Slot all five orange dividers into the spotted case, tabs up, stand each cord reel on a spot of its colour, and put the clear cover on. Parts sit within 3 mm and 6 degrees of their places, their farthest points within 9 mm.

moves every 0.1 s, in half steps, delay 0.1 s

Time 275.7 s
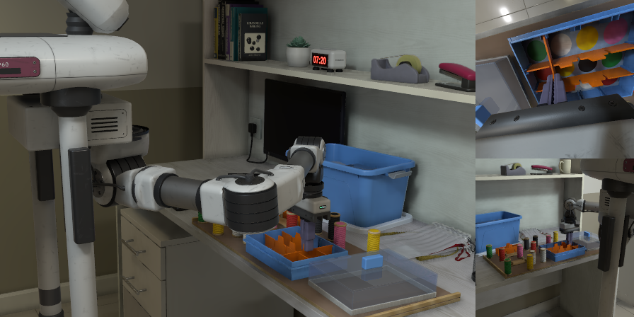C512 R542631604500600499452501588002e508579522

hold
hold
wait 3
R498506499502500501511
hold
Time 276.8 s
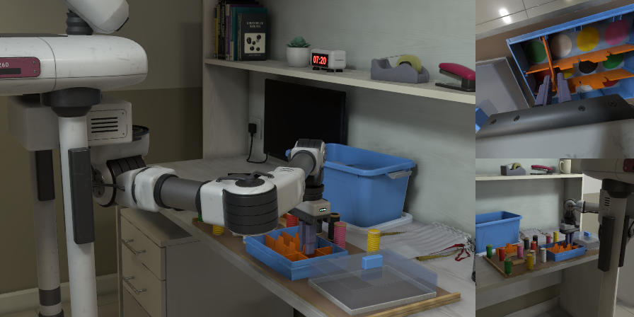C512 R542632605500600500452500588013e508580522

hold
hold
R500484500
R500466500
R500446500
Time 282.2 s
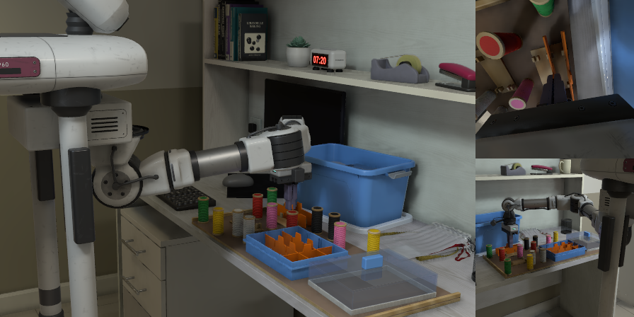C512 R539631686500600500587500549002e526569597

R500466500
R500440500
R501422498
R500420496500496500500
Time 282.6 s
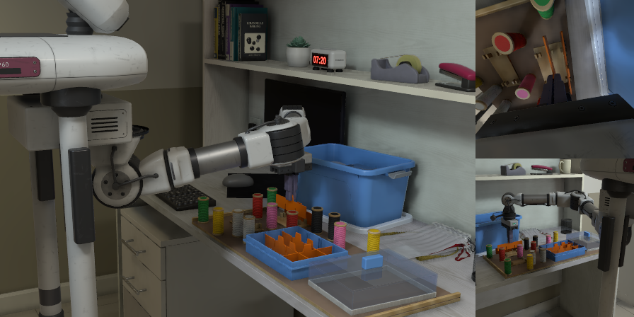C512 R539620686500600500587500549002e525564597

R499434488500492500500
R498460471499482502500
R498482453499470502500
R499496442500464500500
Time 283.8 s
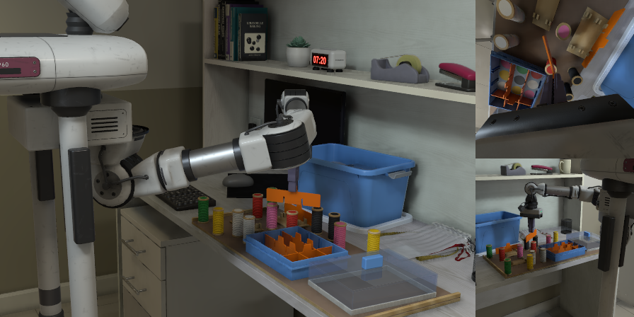C512 R538610654500600501534499594002e525562565

R498500439497460501500
R496500438499460502500
R499500437500462500500
R498500439500462500500
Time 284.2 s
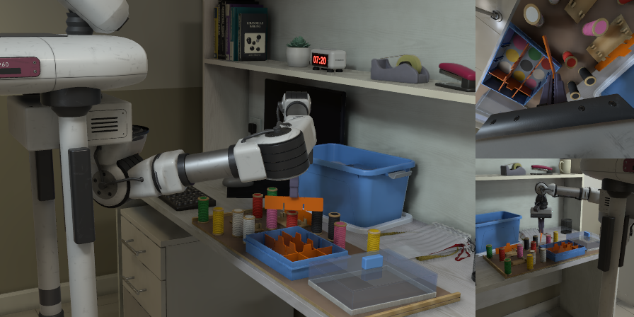C512 R537610641500600500506500600002e523564553

R498500439498462499500
R498500439498462499500
R499502437497462501500
R499508437499460502500e473500445
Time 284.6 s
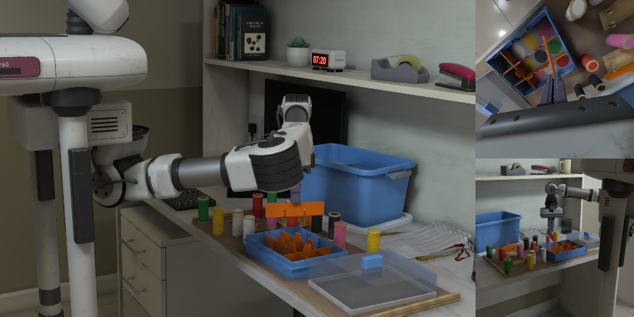C512 R537610628500600500477500597002e519567541

R498514439500462500500e468492445
R496526447500466500500
R497536459499474502500
R500534476499484502500
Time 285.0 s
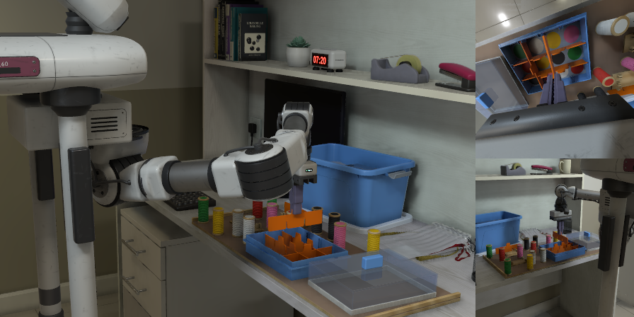C512 R536615617500600500454500589002e513569530

R500524491
hold
R500504500
hold
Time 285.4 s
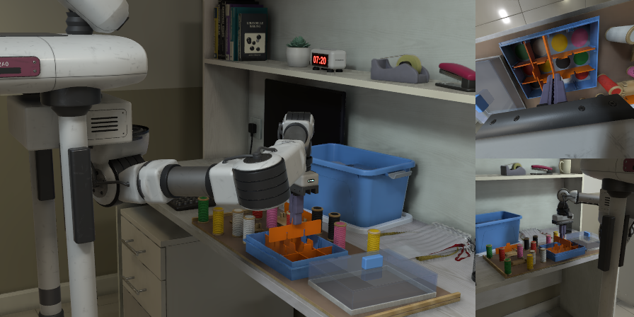C512 R536618615499600500452500588002e513571529

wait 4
R500510500
R498518499
R498522499
R500522500
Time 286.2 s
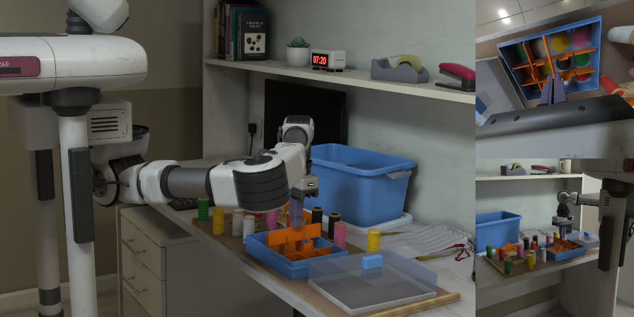C512 R536621615499600500452500588002e513572529

R500524500
R500528500
R500536500
R500538500
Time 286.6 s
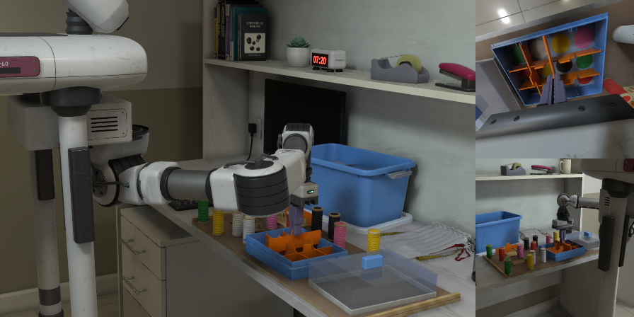C512 R536627615500600500452500588002e513575529

R498534499
R498526499
R498516499
hold
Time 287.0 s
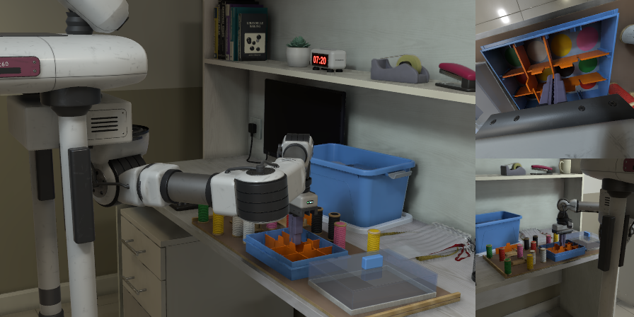C512 R536631615500600500452500588002e513577528

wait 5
R500506500500500500511
hold
hold
hold
hold
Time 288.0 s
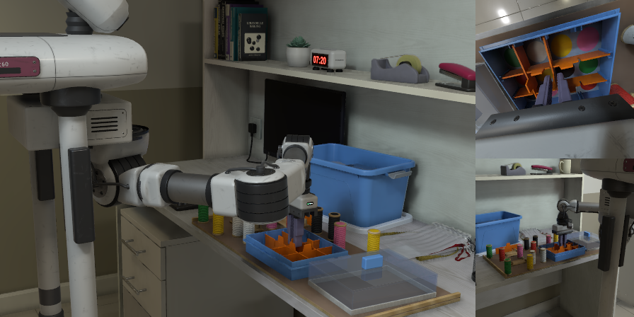C512 R536632615499600500452500588013e513577528

hold
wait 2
R500486500
R499468502
R499450506500504500500
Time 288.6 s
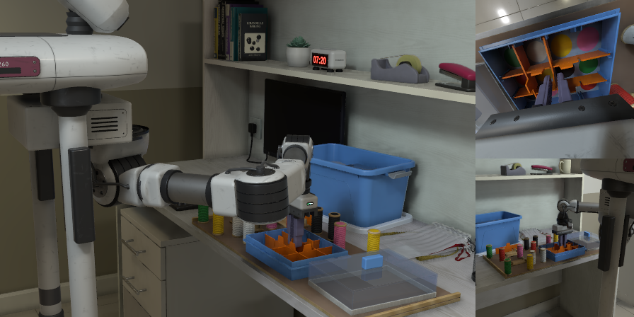C512 R536630615500600500452500588013e513576528

R502440514500508500500
R505450531500520500500
R506468549500530500500
R508486559500534500500
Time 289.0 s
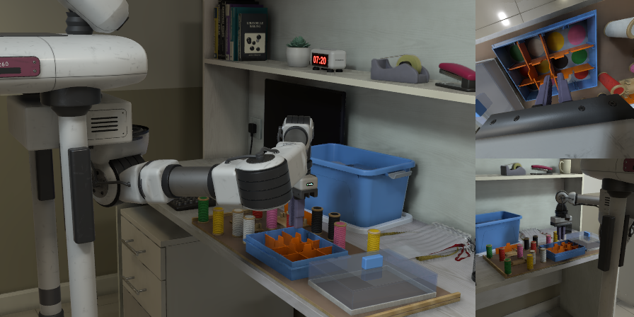C512 R537619620500600500461500592013e516569535

R507496561500536500500
R506500562500538500500
R508502563501538498500
R508500563501538498500
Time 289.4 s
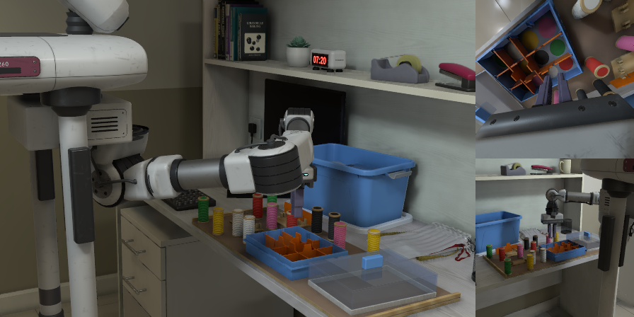C512 R538618633500600499488501599013e521566547

R507500561502538501500
R507500561502538501500
R509500562501536498500
R508500563501536498500
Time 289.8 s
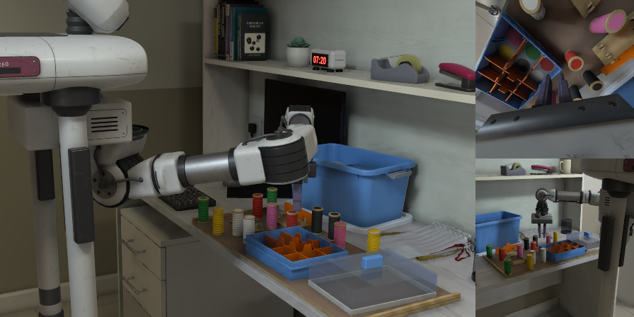C512 R540618646499600500516500599013e525565560

R508500563500538500500
R509500562500538500500
R507500561501536498500
R506500562503536499500
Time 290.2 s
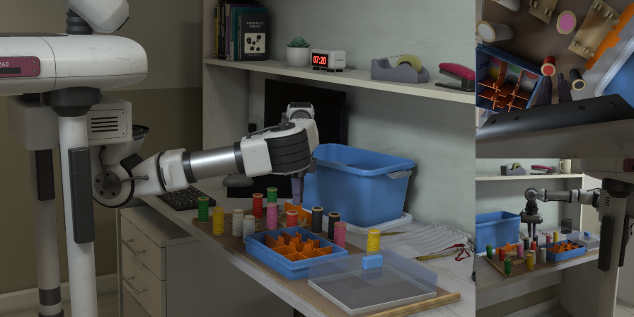C512 R542618660500600499542501591013e527563573

R508500563503538499500
R509500562500538500500
R507500561500538500500
R506500562501536498500
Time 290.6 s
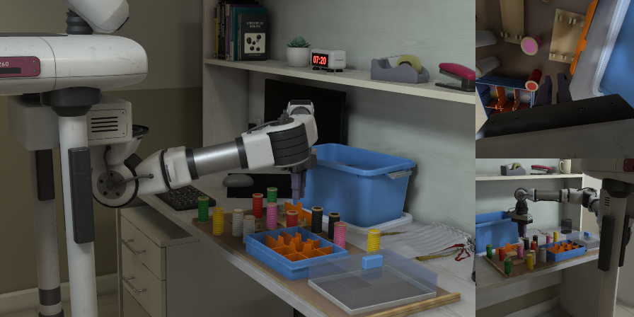C512 R543618673500600499566501575013e526563587

R507502561501536498500
R508504559502534501500
R507506552502532501500
R504508535501522498500
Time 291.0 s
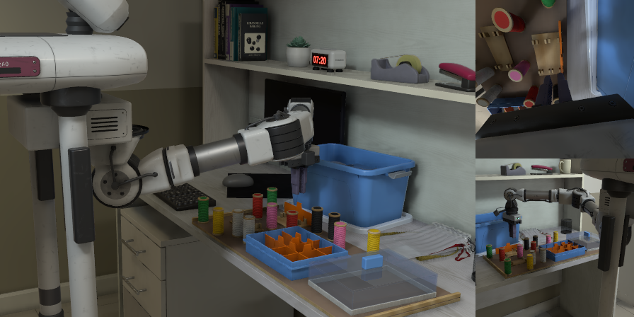C512 R545619686499600500583501556013e525564600

R502508519501512498500
R501506507
R501502503
hold
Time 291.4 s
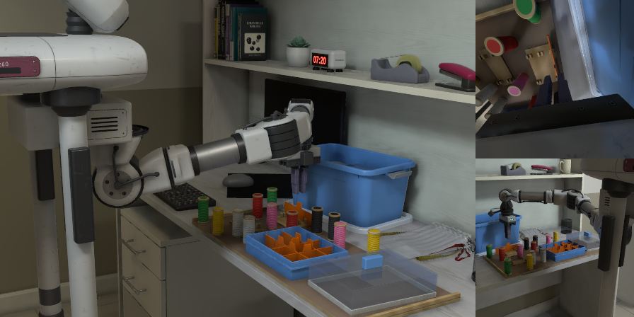C512 R545620690500600500588500548013e524564602

hold
R500500500
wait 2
R502516501
R502532501
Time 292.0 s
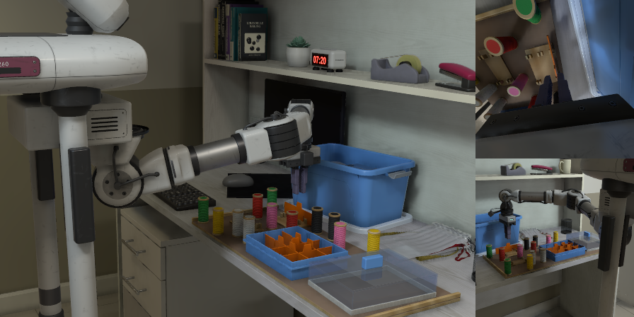C512 R545621690500600500587500549013e524565602

R502540501
R503540499
R503534499
R500522500
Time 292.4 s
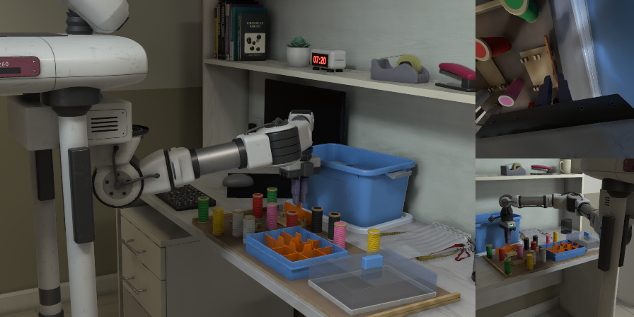C512 R546629690500600500587500549013e525569602

R500510500
R500504500
hold
R500500500500500500497
hold
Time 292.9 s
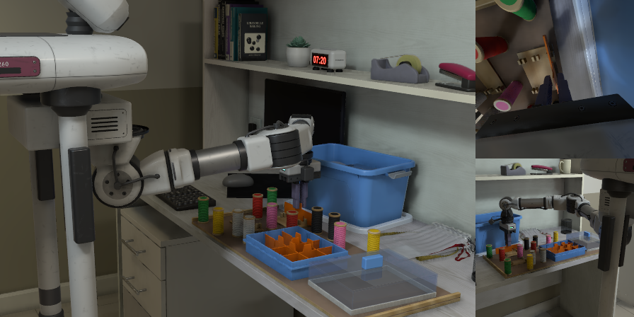C512 R546631690500600500587500549013e525570602

hold
R500500500500500500497
hold
R500500500500500500497
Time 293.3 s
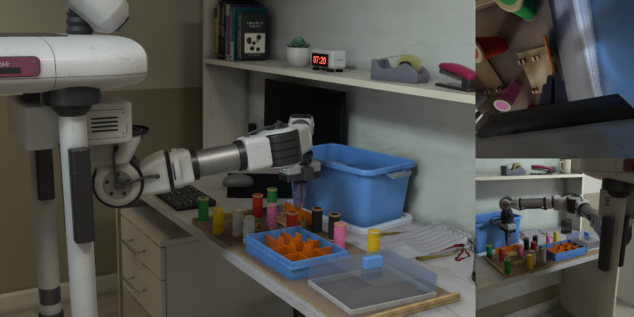C512 R546631690500600500587500549003e525570602

hold
hold
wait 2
R500484500500500500506
R500466500
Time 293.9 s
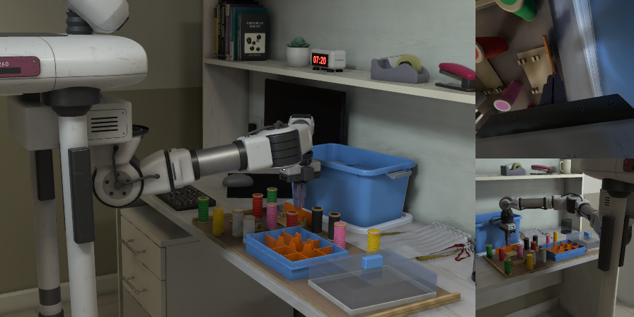C512 R546631690500600500587500549001e525569602

R500440500
R500424500
R497422496500496500500
R496434489500492500500
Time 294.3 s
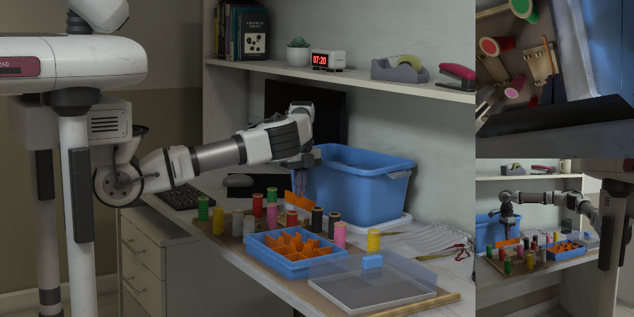C512 R546617690500600500587500549002e524562602

R493460472500482500500
R491482458500470500500
R490496447497462501500
R488498446497462501500
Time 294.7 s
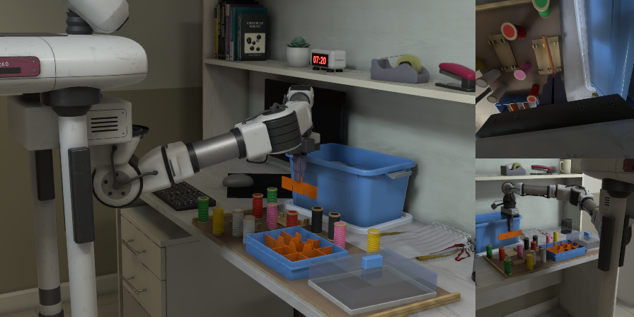C512 R544610683500600500578499563002e525559594

R486500445500462500500
R486502445500462500500
R486500445499460502500
R488500446497460501500
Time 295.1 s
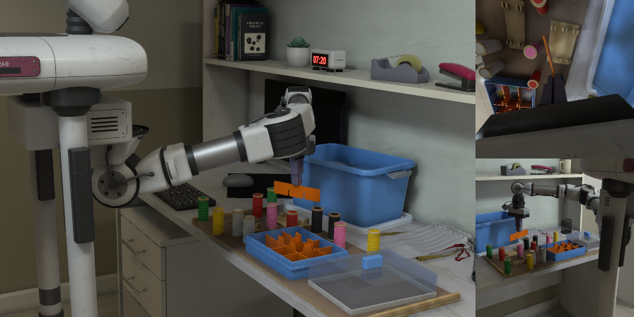C512 R541610671501600500557499582002e526559581

R488500446497462501500
R486500445499462502500
R486502445500462500500
R486500445500462500500
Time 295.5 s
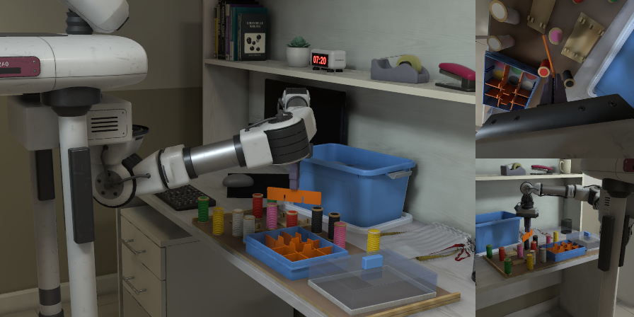C512 R538610659500600500531500595002e525561569

R488500446499462502500
R488500446499462502500
R488500446498462499500
R486500445498462499500
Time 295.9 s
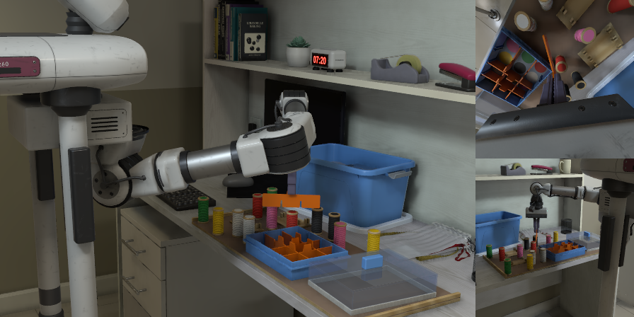C512 R536610648500600500502500600002e524562557

R486500445500462500500
R488504446499462502500
R487508448499462502500
R487514448498462499500
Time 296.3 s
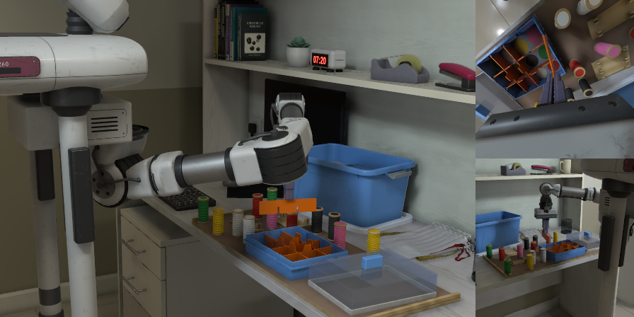C512 R533610636500600500474500597002e521565546

R487526452498466499500
R489536462500472500500
R495534478499484502500
R500524491
